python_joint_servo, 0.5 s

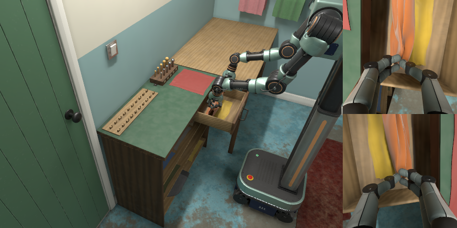R joints 14 -8 59 10 -65 -2, 500 -104 784, 13 29 -95, 99 -3 12, 0, tips 0 -7 143, 12 5 145, -12 6 145. L joints 14 -8 59 9 -65 -1, 501 102 784, 13 -28 -95, -99 -4 -13, 0, tips 0 7 143, 12 -6 145, -12 -7 145. Torso joints 880. Base. Camera 175 1368 1828, 34 -68 -66, -89 -45 1
right.servo_j([0.243, -0.131, 1.026, 0.176, -1.137, -0.028])
right.gripper.move(0.000)
right.move_thumb(0.000, -0.007, 0.143)
right.move_index(0.012, 0.005, 0.145)
right.move_middle(-0.012, 0.006, 0.145)
left.servo_j([0.240, -0.138, 1.031, 0.164, -1.131, -0.013])
left.gripper.move(0.000)
left.move_thumb(0.000, 0.007, 0.143)
left.move_index(0.012, -0.006, 0.145)
left.move_middle(-0.012, -0.007, 0.145)
torso.move(0.880)
base.move(0.000, 0.000, 0.000)

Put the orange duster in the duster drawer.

right.servo_j([0.238, -0.132, 0.941, 0.162, -1.104, -0.035])
right.move_thumb(0.000, -0.001, 0.140)
right.move_index(0.012, 0.001, 0.143)
right.move_middle(-0.012, 0.001, 0.143)
left.servo_j([0.243, -0.137, 0.930, 0.157, -1.099, -0.027])
left.move_thumb(0.000, 0.001, 0.140)
left.move_index(0.012, -0.002, 0.142)
left.move_middle(-0.012, -0.002, 0.143)
